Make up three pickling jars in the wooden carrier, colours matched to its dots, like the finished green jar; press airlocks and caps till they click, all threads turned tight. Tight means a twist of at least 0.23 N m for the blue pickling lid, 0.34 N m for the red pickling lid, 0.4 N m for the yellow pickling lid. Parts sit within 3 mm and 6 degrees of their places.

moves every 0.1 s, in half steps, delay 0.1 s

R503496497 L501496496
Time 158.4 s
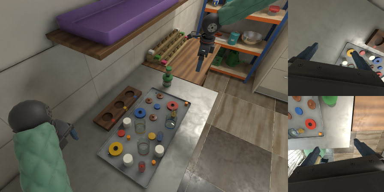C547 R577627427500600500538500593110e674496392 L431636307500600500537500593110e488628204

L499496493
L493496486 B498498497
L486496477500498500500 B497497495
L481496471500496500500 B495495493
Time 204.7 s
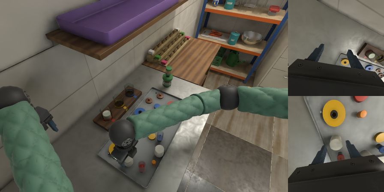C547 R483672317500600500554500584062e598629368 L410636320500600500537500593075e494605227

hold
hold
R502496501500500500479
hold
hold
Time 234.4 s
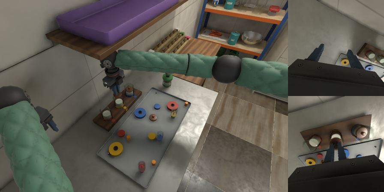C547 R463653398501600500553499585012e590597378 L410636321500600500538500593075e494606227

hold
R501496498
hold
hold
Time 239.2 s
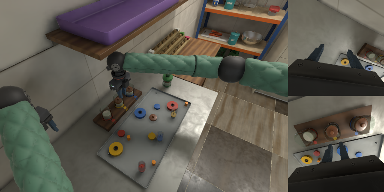C547 R474654394501600501553499585021e601603385 L410636321500600500537500593075e494606227

R596528459e571540526
R590530458e565536520
R589536460498502499505
R588538462
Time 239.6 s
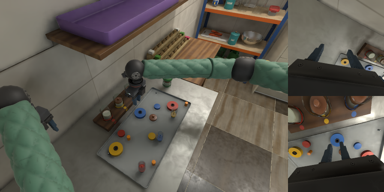C547 R493660386499600501553500585024e621610394 L410636321500600500537500593075e494605227

R581538464
R568536469
R546532477
R525526486
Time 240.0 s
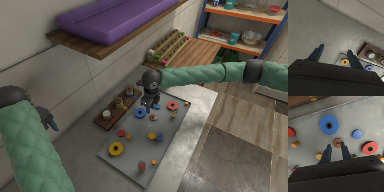C547 R510668379499600500554500584029e636616398 L410636321500600500537500593075e494605227

R509514495
R503504497
hold
hold
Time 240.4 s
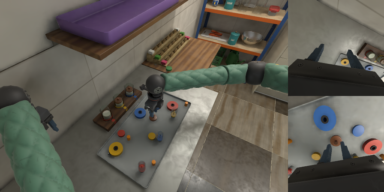C547 R513673378500600500554500584029e639618398 L410636321500600500537500593075e494605227

hold
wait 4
R499498497
hold
hold
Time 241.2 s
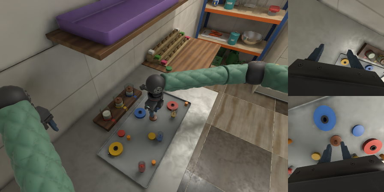C547 R513673378500600500554500584029e639618398 L410636321500600500537500593075e494605227

hold
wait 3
R501508496
R501522496
R501528496e482510491
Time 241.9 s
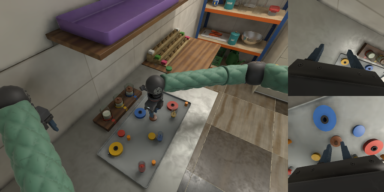C547 R513674378500600500554500584029e639618398 L410636321500600500537500593075e494605227

R501526498
R501514498
hold
hold
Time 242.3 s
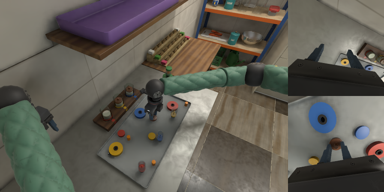C547 R513679378500600500554500584029e639620397 L410636321500600500537500593075e494605227

R501496498503498499480
R501496498
R500496496500500500500
hold
R501496498
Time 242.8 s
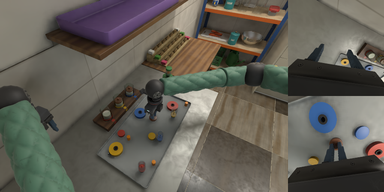C547 R513679378500600501553499585012e639620397 L410636321500600500537500593075e494605227

hold
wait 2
R499484497
R493468497
R467452496
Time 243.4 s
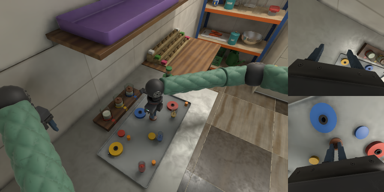C547 R513678378500600500553500585012e639620397 L410636321500600500537500593075e494605227

R439442495
R418440495
R407442495
R399444494e386468456
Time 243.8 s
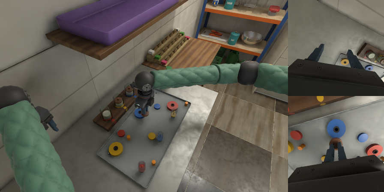C547 R499667378500600500553500585012e628616395 L410636321500600500537500593075e494605227

R398450496e384464451
R396452495e383464442
R396458495e382464433
R392458495e376458422
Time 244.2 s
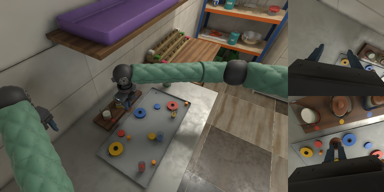C547 R477657377501600500553500585012e607608387 L410636321500600500537500593075e494606227

R396468495e377456414
R403478494e382454407
R417488497
R449502499
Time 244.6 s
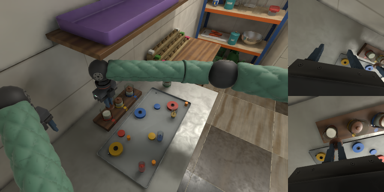C547 R454651376501600500553500585012e585599372 L410636321500600500537500593075e494606227

R481512499
R497510501
hold
hold
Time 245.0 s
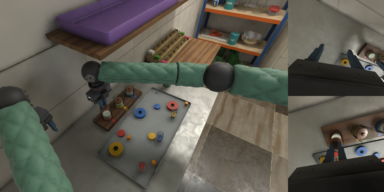C547 R449653376501600500553499585012e577596365 L410636320500600500537500593075e494606226

hold
hold
hold
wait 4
R504502500
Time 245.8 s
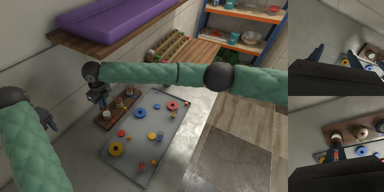C547 R449654376500600500553499585012e577596365 L410636320500600500537500593075e494606227

R506510500
R506520500
R504526500
R503532499
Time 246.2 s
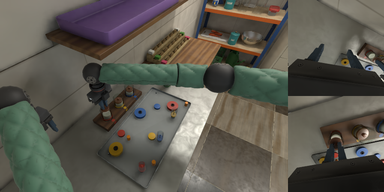C547 R450656376500600500553500585012e578598365 L410636320500600500537500593075e494606227

R503534499
R504526500
R505516498
R504506500
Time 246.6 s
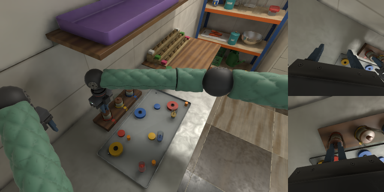C547 R449664376500600500553499585012e577601363 L409636321500600500537500593075e494606227

hold
hold
hold
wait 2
R506496500
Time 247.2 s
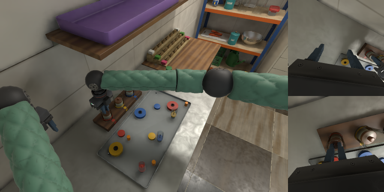C547 R450665376500600500553499585012e577602363 L410636320500600500537500593075e494606227

hold
hold
hold
R503496499500500500506
hold
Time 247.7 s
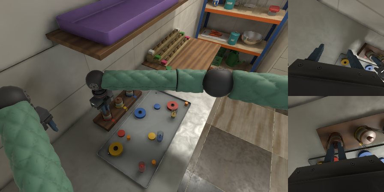C547 R450665376500600500553499585012e578602363 L410636320500600500537500593075e494606227

hold
hold
R504494500
R504484500
R503470499
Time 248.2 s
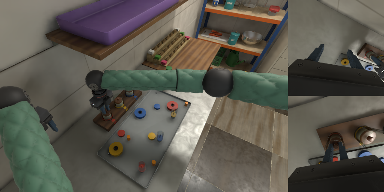C547 R450665377500600501553499585018e577602363 L410636320500600500537500593075e494606227

R503454497
R506444491500500500509
R513456473
R520478450499498502525e499502497
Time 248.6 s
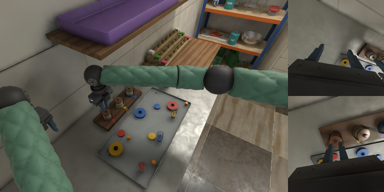C547 R450657376500600501553499585018e578599365 L410636320500600500537500593075e494606227

R529504428499496502500
R536516411500494500515
R539530402498494499500
R538536405498496499515
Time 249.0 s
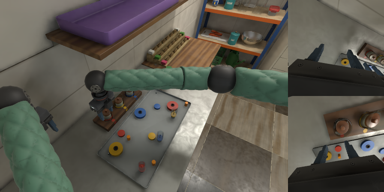C547 R456656361500600501551499586058e584604369 L410636320500600500537500593075e494606227

R538542405498496499500
R538544405498494499510e502542479
R533546416500494500500e500536478
R527542433500496500500
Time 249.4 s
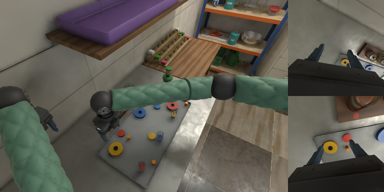C547 R464666341500600500548500588083e588613369 L410636320500600500537500593075e494606227

R519534458
R509522482
R504512495
hold
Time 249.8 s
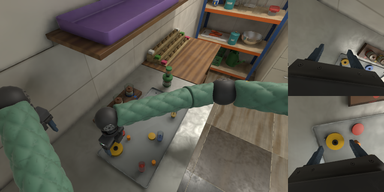C547 R467673332500600500546500589083e590619367 L410636320500600500537500593075e494605227

hold
hold
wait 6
R503504499
R501512498500498500500
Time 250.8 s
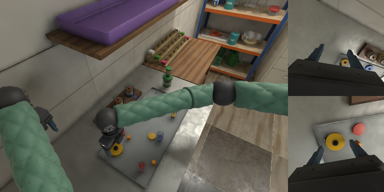C547 R467674332500600500546500589083e590619367 L410636320500600500537500593075e494605227

R501524498
R501530498
R501530498
R502518501
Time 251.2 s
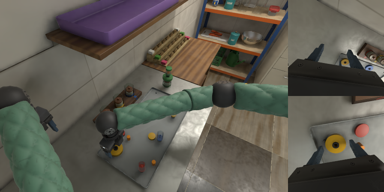C547 R467680331500600500545500589083e590621365 L410636320500600500537500593075e494605227

R504508501
hold
hold
R503496499500500500479
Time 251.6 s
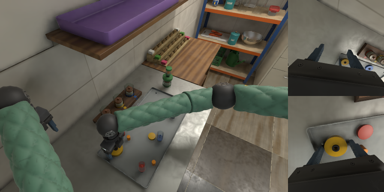C547 R467683331500600500545500589083e590622364 L410636320500600501537500593075e494605227

hold
hold
hold
hold
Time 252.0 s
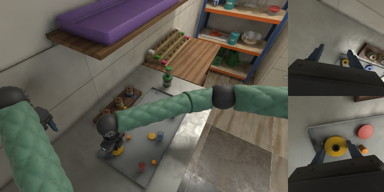C547 R467683331500600500545500589066e590622364 L410636320500600500537500593075e494605227

hold
R502484501499500502495
R503470503
R501450518
R501436535501502498500e486466507
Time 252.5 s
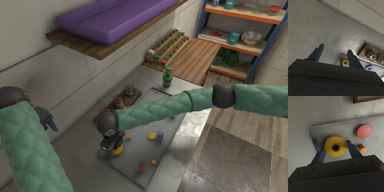C547 R467680332499600500545500589066e590622365 L409636320500600500537500593075e494605227

R500430560e488458514
R499434577500504500500e493460519
R500442592
R498448596500504500500
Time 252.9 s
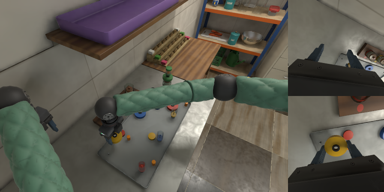C547 R466667343500600500547500588066e591614371 L410636320500600501537500593075e494606227

R500458597500504500500
R500462601500504500500
R498468601500504500500
R498472603
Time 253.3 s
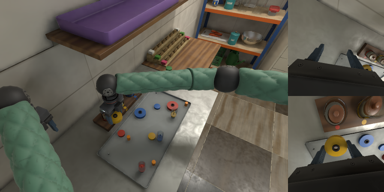C547 R465658364500600500549500587066e593607376 L410636321500600500537500593075e494606227

R498480603502504501500e477466493
R498484601e474466490
R498490590500504500500e469470481
R501502574500504500500e464482472
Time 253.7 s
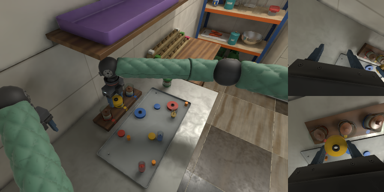C547 R464654387500600500552500586066e592600379 L410636321500600500537500593075e494606227

R501510546
R503516519
R503510503
hold
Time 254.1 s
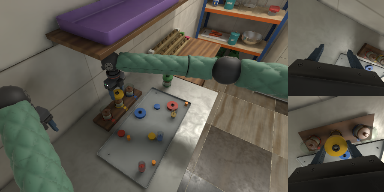C547 R464657398501600499553500585066e591599378 L410636321500600500537500593075e494606227

hold
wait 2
R500496496
hold
hold
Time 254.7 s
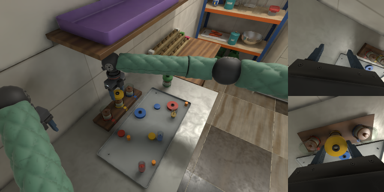C547 R464657398500600500553500585066e591599378 L410636321500600500537500593075e494606227

hold
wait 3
R503500497
R501504496
R501510498
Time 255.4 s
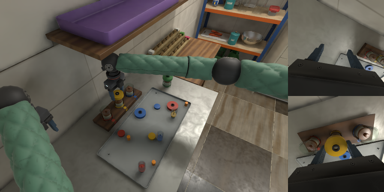C547 R464658398500600500553500585066e591599378 L410636321500600500537500593075e494606227

R503514499
R503514497
R503510497
R501504496
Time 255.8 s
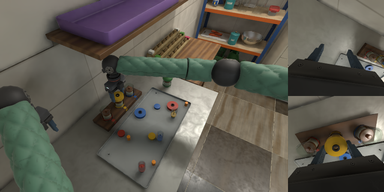C547 R464661398500600500553500585066e590601377 L410636321500600500537500593075e494606227

hold
R503502499
hold
R503504499500500500511
hold
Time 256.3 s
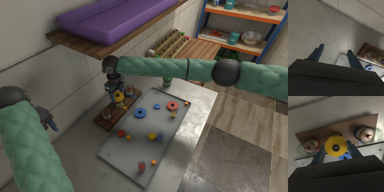C547 R464661398500600500553500585066e590601377 L410636321500600500537500593075e494605227

hold
R501498496
R501492496
R503480497
